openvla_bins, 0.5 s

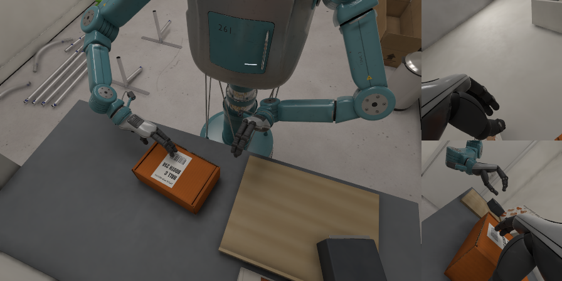R -168 22 784, 32 69 65, 78 20 -59, 96, tips 15 -22 117, 21 116 118, 4 117 120. L 72 29 661, -49 85 -19, 17 31 94, 18, tips 15 -31 124, 21 -63 126, 4 -64 125. Base. Camera 1499, -3 -53 -85

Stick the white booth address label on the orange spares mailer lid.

138 136 128 133 119 135 255 127 120 123 128 135 122 128 136 122 128 128 128 128 128 128 48 128 128 128 128 128 128 128 128 128 128 128 128
